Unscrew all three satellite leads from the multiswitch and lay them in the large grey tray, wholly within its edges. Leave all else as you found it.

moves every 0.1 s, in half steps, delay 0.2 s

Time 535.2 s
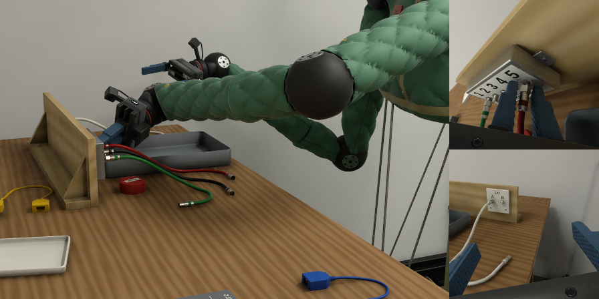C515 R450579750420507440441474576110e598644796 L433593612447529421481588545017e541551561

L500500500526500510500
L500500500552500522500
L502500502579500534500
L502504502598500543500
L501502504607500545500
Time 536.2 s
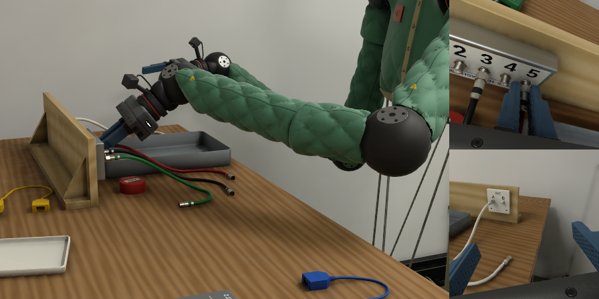C515 R450579749420507440441474576110e598644797 L432594614417556492466462586011e576575541

L509496505552498520500
L509496505526498510500
hold
hold
L504496501500500500500
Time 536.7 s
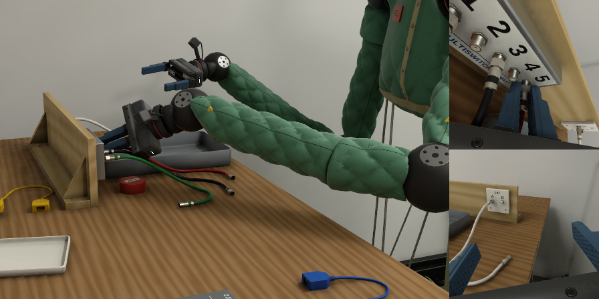C515 R449579750420507441441474576110e598644797 L432594614409539511475425561010e588586541

hold
hold
hold
L502496502
hold
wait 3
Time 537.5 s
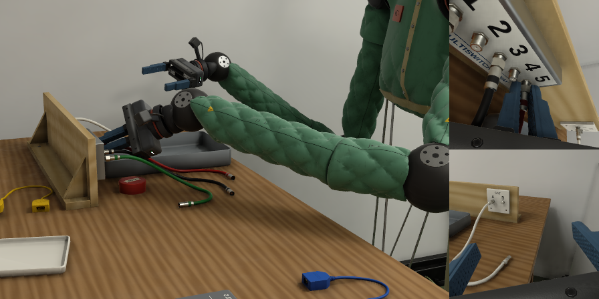C515 R450579750420507440441474576110e598644796 L432594614409539511475425561010e588586541

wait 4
L507498503496500499510
L511498504489500496507
L513498504469500487500
L508498501448498478500
L506498501422498468500
L506500501402500459500
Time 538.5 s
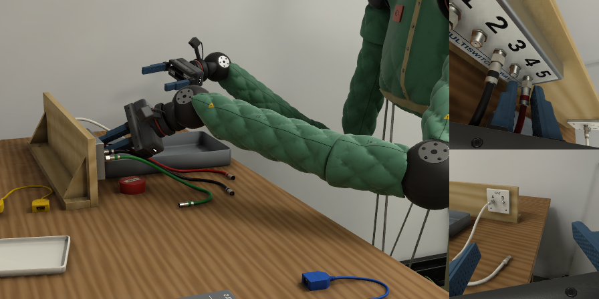C515 R450579750420507441441474576110e598644796 L433594614411546505471437572017e583580540

L506496497389500455500
L503496495389500453500
L501494496389498451500
L499492494391498453500
L497492492399496456500
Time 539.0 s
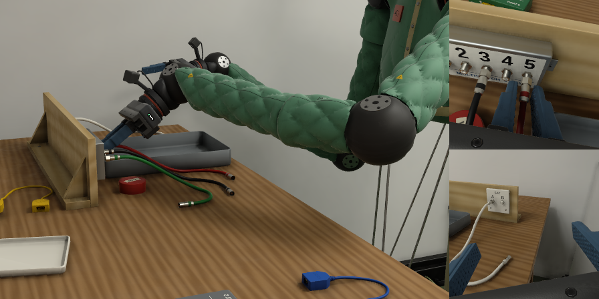C515 R449579750420507441441474576110e598644796 L434595614431556454464529589017e556561550

L493492493415496463500
L495492497447498476500
hold
hold
hold
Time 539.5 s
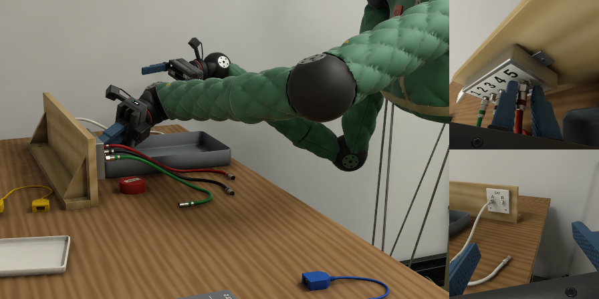C515 R449579750420507440441474576110e598644796 L432594612446529421482587545017e542551561

L502500500509500505483
L500500500524500510500
L502500500552500522500
L502502500579500534500
L500504502600500542500
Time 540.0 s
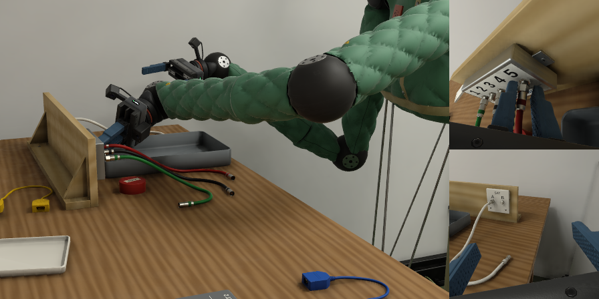C515 R450579750420507440441474576110e598644796 L432593612445536425477580555012e545554558

L501504504607500545500
L501502504611498547500
L501500506609498545500
L501498506606498543500
L503496508602498542500
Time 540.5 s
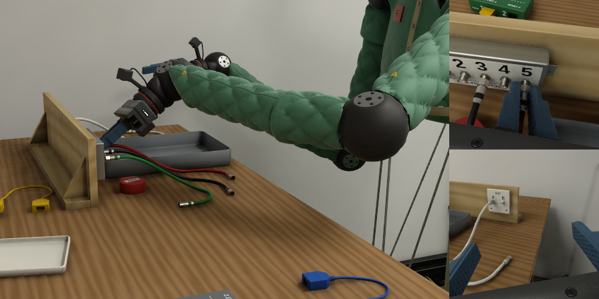C515 R450579749420507440441474576110e598644796 L432594613424560474463493593011e570571543

L505496507581496533500
L507496507554498521500
L507498507528498510500
L507498505511500502500
hold
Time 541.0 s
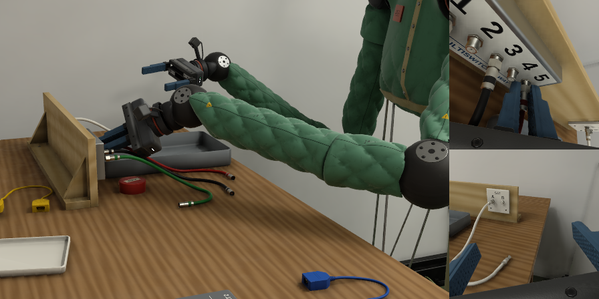C515 R449579750420507441441474576110e598644797 L432594614409539511475426562010e588587542

hold
L502496502500500500500
hold
hold
hold
L502496502
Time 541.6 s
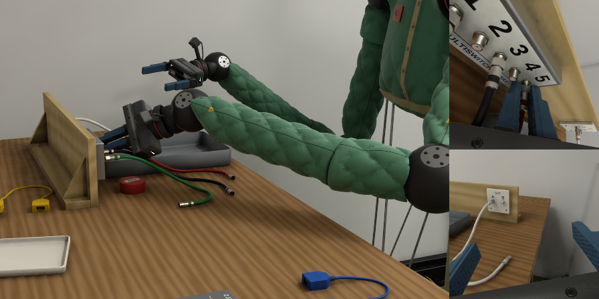C515 R450579750420507440441474576110e598644796 L432594614409539511475424560010e588587541

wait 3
L502496502500500500510
L507498503496500499507
L509498505489500494500
L511500502469500487500
L508498501448498478500
L506500501422498468500
L506498501400500460500
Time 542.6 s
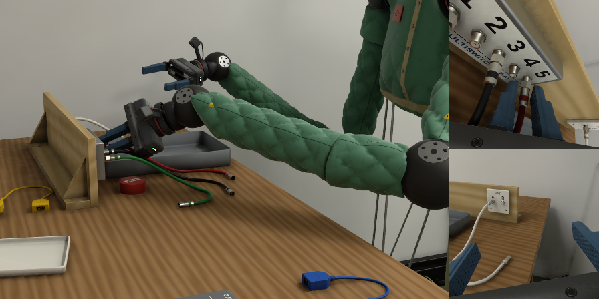C515 R450579750420507441441474576110e598644796 L433594614411546505471436571017e583581540

L506496499389500455500
L506494497387500452500
L503496493386498450500
L499492492389498451500
L495492493397496456500
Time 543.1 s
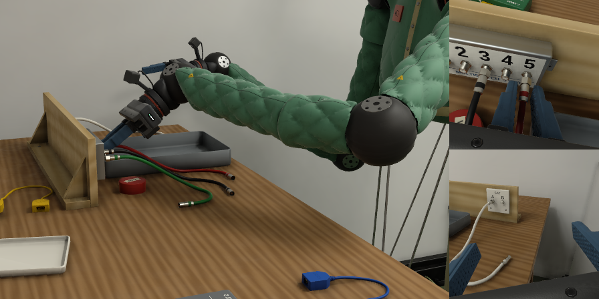C515 R449579750420507441441474576110e598644796 L434595614432557454464528589017e556561550

L493492493415496463500
L497494496450498478500
L502494498
L504496497498500498500
hold
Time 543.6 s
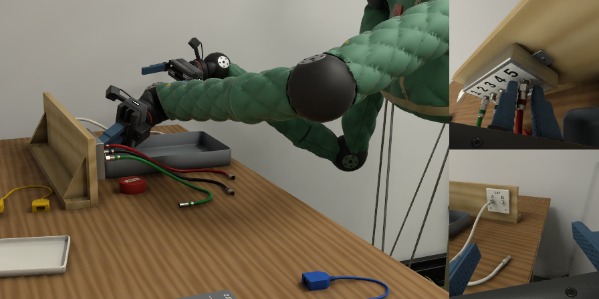C515 R449579750420507440441474576110e598644796 L433594612446529421481587545017e542551561

L500498500502500500483
L500498500511500504500
L500498502524500510500
L502502502552500522500
L500502502579500534500
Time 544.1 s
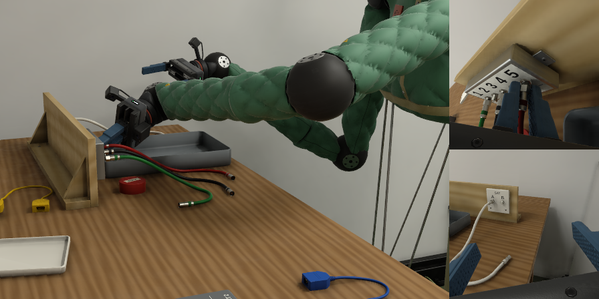C515 R450579750420507440441474576110e598644796 L433594612446532422480585549011e543552559

L500504502598500543500
L501502504607498545500
L501502504609498545500
L499500506609498545500
L501498508607498545500
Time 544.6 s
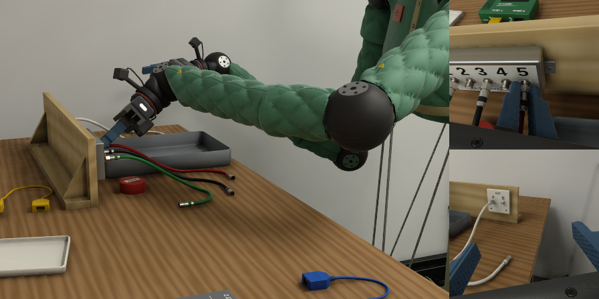C515 R450579750420507440441474576110e598644796 L432594613429560462463515592010e565567546

L503498508600496540500
L505496507580498531500
L507496507554498521500
L507498507528498510500
L507498507511500502500
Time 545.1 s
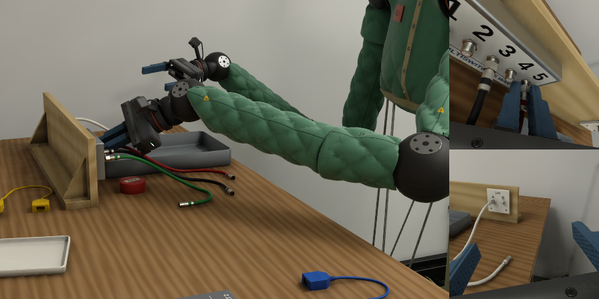C515 R450579750420507441441474576110e598644797 L432594614410543508473430567010e587585541

hold
hold
L502496502500500500500
hold
hold
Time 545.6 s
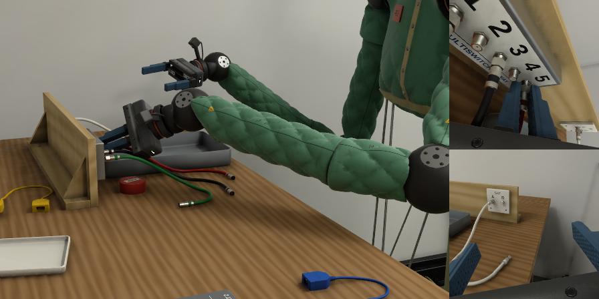C515 R450579750420507440441474576110e598644796 L432594614409539511475424560010e588587542

hold
L502496502
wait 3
L502496502500500500510
L505498503496500499507
L509498505489500496500
L511500504469500487500
